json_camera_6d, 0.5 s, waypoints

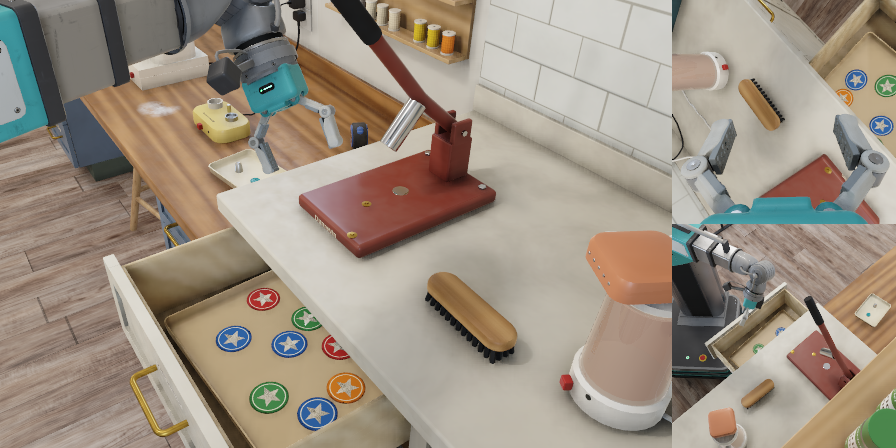R -35 -69 680, 36 93 9, -87 30 40, 70. Camera 1497, 0 -81 -58
{"arm": {"position": [-0.035, -0.069, 0.680], "rotation": [-0.343, 0.224, -0.912, -0.866, 0.302, 0.399], "gripper": 0.070}}

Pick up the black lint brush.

{"arm": {"position": [0.085, -0.088, 0.655], "rotation": [0.045, -0.174, -0.984, -0.920, 0.376, -0.109], "gripper": 0.070}}
